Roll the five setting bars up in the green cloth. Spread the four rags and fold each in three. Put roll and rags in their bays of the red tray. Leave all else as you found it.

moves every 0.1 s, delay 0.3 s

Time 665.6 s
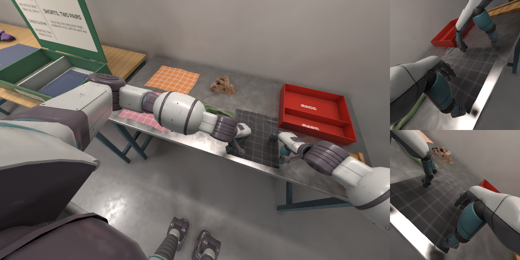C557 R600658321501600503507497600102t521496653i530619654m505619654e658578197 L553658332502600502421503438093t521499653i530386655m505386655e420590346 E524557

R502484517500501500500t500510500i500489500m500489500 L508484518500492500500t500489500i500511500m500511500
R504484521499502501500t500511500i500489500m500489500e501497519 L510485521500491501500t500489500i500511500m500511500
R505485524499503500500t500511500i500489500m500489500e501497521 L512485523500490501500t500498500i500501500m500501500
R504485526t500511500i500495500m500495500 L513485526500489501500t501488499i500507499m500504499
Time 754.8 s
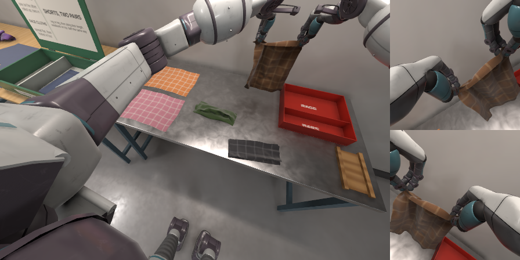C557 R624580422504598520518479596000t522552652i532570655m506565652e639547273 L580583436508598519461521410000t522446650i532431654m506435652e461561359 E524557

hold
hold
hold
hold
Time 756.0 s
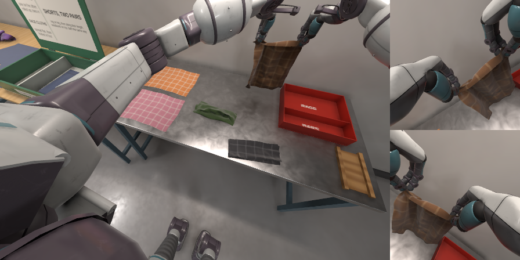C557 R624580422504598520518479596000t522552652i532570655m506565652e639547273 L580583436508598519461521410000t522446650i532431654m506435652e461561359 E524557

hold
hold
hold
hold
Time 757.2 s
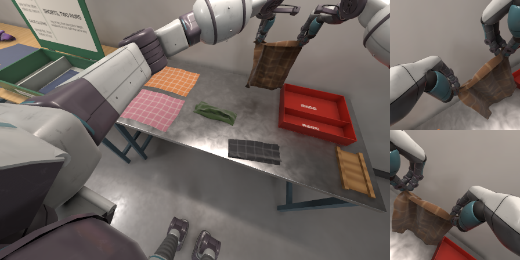C557 R624580422504598520518479596000t522552652i532570655m506565652e639547273 L580583436508598519461521410000t522446650i532431654m506435652e461561359 E524557

hold
hold
hold
hold
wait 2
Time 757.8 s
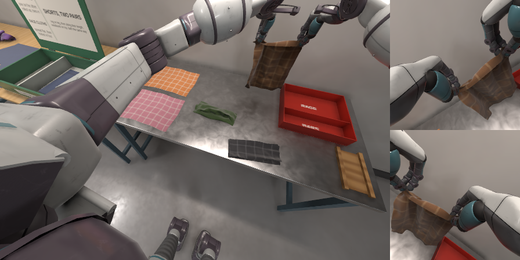C557 R624580422504598520518479596000t522552652i532570655m506565652e639547273 L580583436508598519461521410000t522446650i532431654m506435652e461561359 E524557

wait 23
R501503501499500501500 L502503501499500500500
R503506502498500501500 L503506502
R505509504498501501500 L505509503498500501500
R507511505497501500500 L507510504497500502500
R507513504497501500500 L508511503497500501500
R507514503497501500500 L508513503498500501500
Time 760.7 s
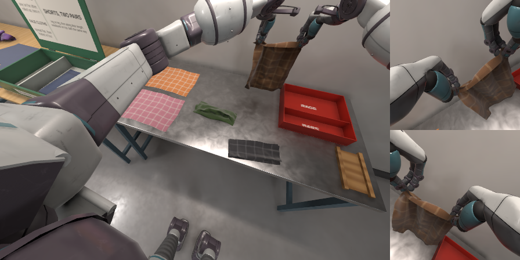C557 R625582422503598519519481596000t522552652i532570655m506565652e638547274 L581584436508598518461520410000t522446650i532431654m506435652e462562359 E524557

R506515502 L506515502498500501500
R505514501499500500500 L506514500
R504516497 L504515497
R502517494 L502517494500500500500e498506499
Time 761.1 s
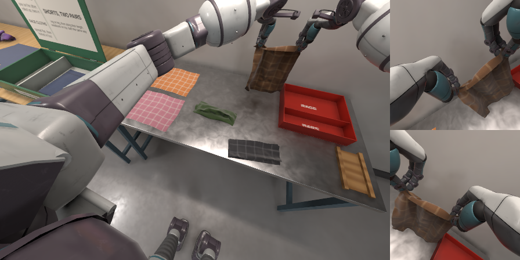C557 R628587424503599514520485597000t522552652i532570655m506565652e636548276 L584590438506599514460515410000t522446650i532431654m506435652e466562358 E524557

R500519490 L500519490
R498519487 L498519488
R497521485e510508486 L497521485
R497522484e510507486 L497521484
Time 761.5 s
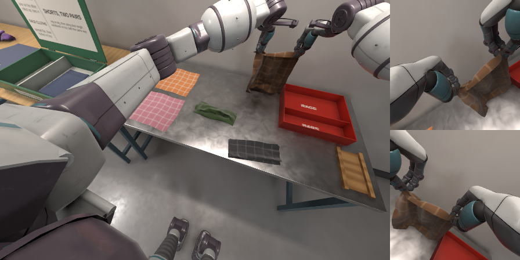C557 R629594422503599514520486597000t522552652i532570655m506565652e636552276 L586596436506599513460514409000t522446650i532431654m506435652e468565357 E524557

R497521483499500501500 L497521483499500500500
R496522481498500501500 L496522482498500501500
R495524479497500501500 L495524480497500501500
R494524477496500501500 L495523478497500501500
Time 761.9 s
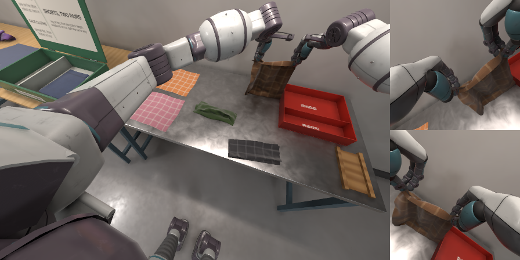C557 R628603416503599514520486597000t522552652i532570655m506565652e640555270 L585605430506599513460514409000t522446650i532431654m506435652e464570356 E524557

R495524476495500501500 L494523476496500502500e492510498
R493525474494500501500 L494523475495500503500
R493525472494500502500e508504486 L493524474494500503500
R492525472493500502500 L493526472493500503500
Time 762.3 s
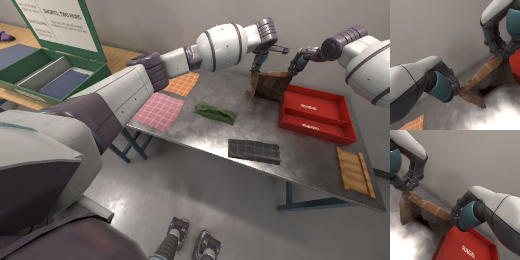C557 R626613407502600510520490597000t522552652i532570655m506565652e644559264 L583615421505599510460511409000t522446650i532431654m506435652e460576355 E524557

R493525471493500502500 L493524471493500503500
R491525470493500502500 L492524470493500503500
R492525469492500502500 L491524470493500503500e493510496
R491524470492500501500 L492524470493500503500
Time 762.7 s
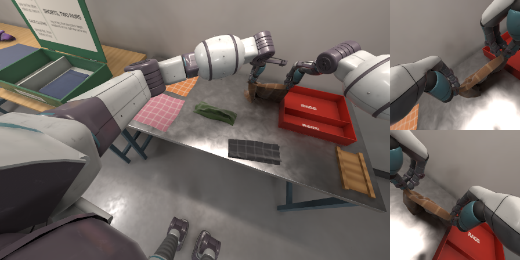C557 R624622397501600502521498598000t522552652i532570655m506565652e647562258 L580623411501600503460503408000t522446650i532431654m506435652e457581353 E524557

R491523471493500501500 L492522472494500503500
R491524471494500502500 L491523472494500503500
R492522472495500502500e506504486 L492522472495500503500
R492521473495499501500e505503487 L493520473495500502500
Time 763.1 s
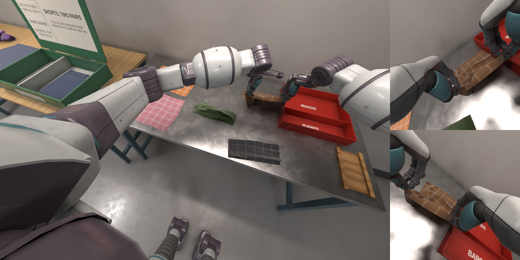C557 R619634382499600491521509597000t522552652i532570655m506565652e649565252 L576635397497600492460492409000t522446650i532431654m506435652e454586352 E524557

R493519474e505504486 L493519474
R492519476498500501500e504506486 L492518477498500501500
R493518476e504506485 L492518476
R493517477e504505485 L493516477
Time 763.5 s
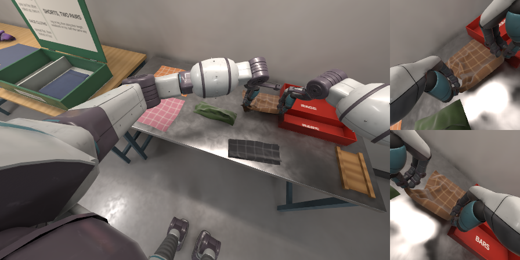C557 R616642371497599485520515597000t522552652i532570655m506565652e651567246 L573643386494599486460485409000t522446650i532431654m506435652e451592349 E524557

R493516477 L494515478
R493517477499500500500 L493516477
R493514479 L494514479e493507496
R494513481 L494513481
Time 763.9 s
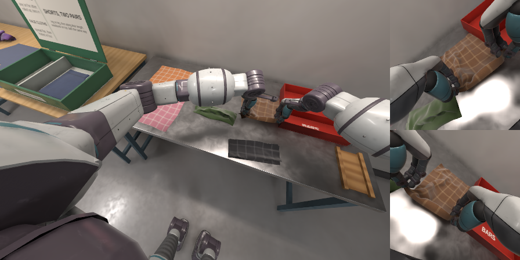C557 R613651360496599483520517596000t522552652i532570655m506565652e653570239 L570651375493599485460483410000t522446650i532431654m506435652e448596347 E524557

R495512485 L495511485
R496511488 L496511488
R498509492502500500500 L498509493501500500500
R499508494504500499500 L498508494503500499500
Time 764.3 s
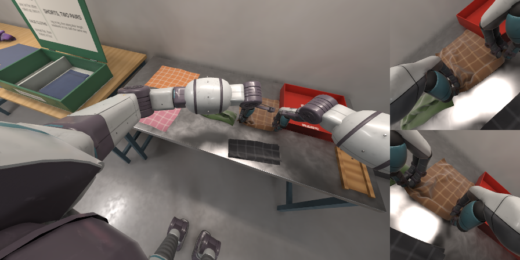C557 R610657351497598483520518596000t522552652i532570655m506565652e655572233 L567657366493599485460483410000t522446650i532431654m506435652e444600344 E524557

R499507495506500499500 L498507495505500498500
R498506495508500499500 L498506496507500497500
R499505496507500499500 L499505496507500497500
R499503497506500499500 L499504496506500497500
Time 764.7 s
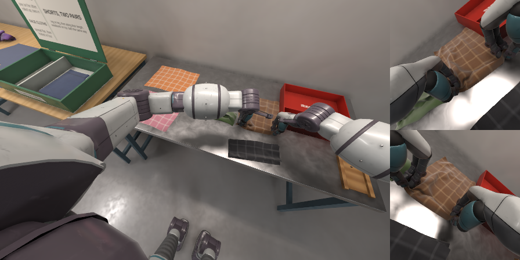C557 R610660348497599485520515597000t522552652i532570655m506565652e655574229 L566660363494599486460485409000t522446650i532431654m506435652e443603343 E524557

R500502499504500499500
L500501500
hold
hold
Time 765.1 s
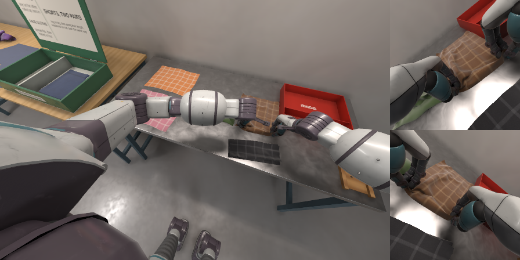C557 R609662348499600495520505598000t522552652i532570655m506565652e656576224 L566662362498600496460495409000t522446650i532431654m506435652e440605341 E524557

hold
hold
R499500499
hold
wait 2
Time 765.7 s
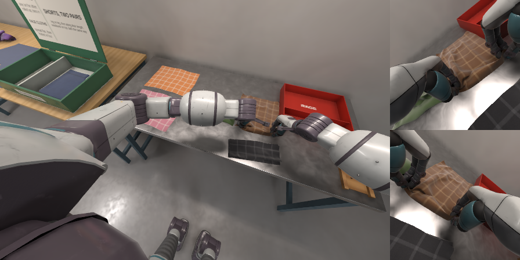C557 R609662347499600497520503598000t522552652i532570655m506565652e656577223 L566663362498600496460496408000t522446650i532431654m506435652e439606341 E524557

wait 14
R500501499t503525490i497480492m500495498 L500502500501502500500t502479491i497519492m500505498
R500502499501500500500t501513495i498488495m500499499 L499503499502503499500t501491497i497510496m500501500
R500503498502500499500t500497500i498499499m500506501 L498504498502503499500t500506501i498499499m500494502
R500503498502499499500t500494501i499499500m500505502 L498503498501503499500t500509502i500498500m500494502
R500502498502499500500t500489502i499503500m500509502 L498504497501503499500t500514503i500494500m500490502
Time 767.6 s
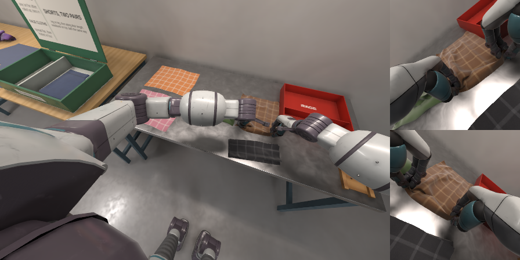C557 R609663347499600497520504598000t522552652i531570655m506565652e656577223 L566663362498600497459497409000t522446650i531431654m506435652e439606341 E524557

R500501498i500503500m499505502 L497503497501503499500t500510503i500495501m500495501e494498502
R500501497501500500500t500492501i500507500m500506501e502498497 L497503497501503500500t500507501i500491501m500494501
R500501497502500499500t500499500i500503500m500501500 L498503497501504500500i500494501
R500501497t500496500i500505500m500504500 L498504497501504499500t500508500i500491500m500493500
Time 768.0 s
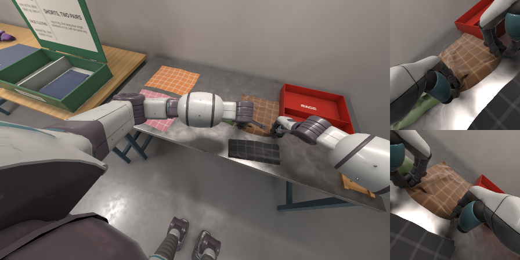C557 R609664347500600499519501598003t522547653i530570655m506571654e656578222 L566664362500600500455500411005t521454652i530429654m506429654e437606340 E524557

R499501497502499500500t500498500i500501500 L497504497501503499500t500505500i500495500m500496500
R500501498t500493500i500503500m500505500 L497504498501503500500t500509500i500493500m500493500
R500502498t500495500i500501500m500501500 L497503498500503500500t499510501i500495500m500494500
R500502498t499491500i500504500m500503500 L497503497500503500500t499514501i500492500m500491500
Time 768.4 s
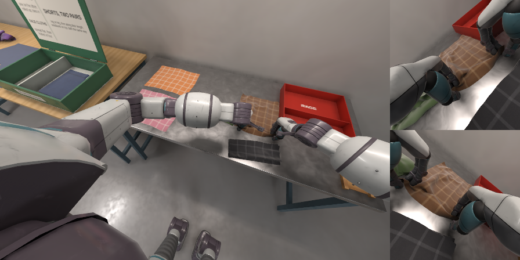C557 R609663345500600501519499598013t522542653i530576655m506575655e656577220 L565663361501600501451502413016t522459653i530423654m506424654e434605341 E524557

R500501498i500502500m500501500 L497503497500504500500t499513501
R500501497500499500500t499489500i500505500m500505500 L497504498500504500500t499516501m500495500
R500501497i500502500m500503500 L497504498500503500500t499514501i500499500m500499500
R500502497t500491500i500505500m500505500 L497504498500503500500t499516500i500498500m500497500
